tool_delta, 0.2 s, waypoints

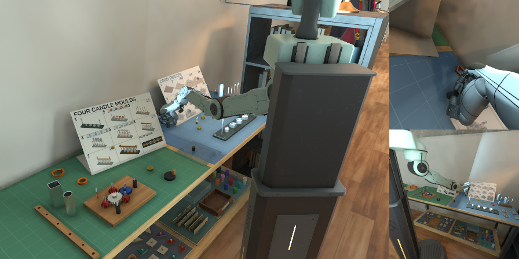R -137 806 1550, 4 98 17, -97 -1 25, 6, tips 22 38 129, 24 73 131, 8 53 89, -13 48 80. Base. Camera 821, 1 47 88, 100 -3 0

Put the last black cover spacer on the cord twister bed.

R500500500500500500494t501506497i501494496m500500496r500500496 B500500500
